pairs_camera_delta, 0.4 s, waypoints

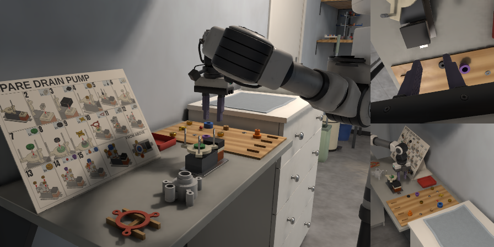R 85 -22 1004, -1 97 25, -84 -14 53, 36. Base. Camera 363, 1 -97 -26

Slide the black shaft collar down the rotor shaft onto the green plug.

position x=+26 y=+39 z=+79 rotation rx=+0.3 ry=+0.0 rz=+0.0
